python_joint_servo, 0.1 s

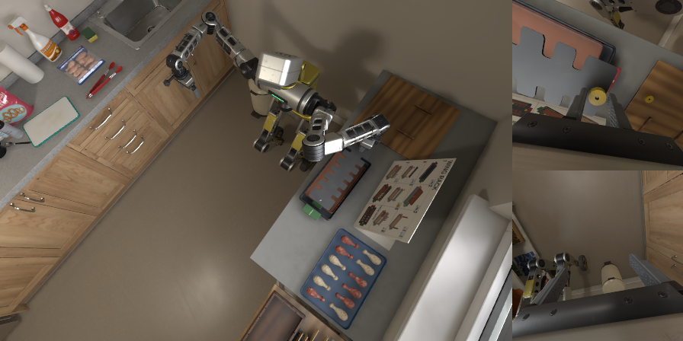R joints 23 114 -16 109 114 -90 11, 308 -458 178, 0 0 -100, 0 -100 0, 110. L joints 120 14 63 136 -123 -81 -55, 40 454 169, -1 1 -100, -99 -15 1, 37. Torso joints 286. Base. Camera 679 444 1281, -20 -27 -94, -63 77 -9
right.servo_j([0.400, 1.997, -0.281, 1.908, 1.988, -1.577, 0.194])
right.gripper.move(0.110)
left.servo_j([2.089, 0.246, 1.108, 2.366, -2.144, -1.413, -0.964])
left.gripper.move(0.037)
torso.move(0.286)
base.move(0.000, 0.000, 0.000)

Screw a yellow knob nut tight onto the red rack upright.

left.servo_j([1.972, 0.307, 1.085, 2.361, -2.093, -1.527, -0.510])
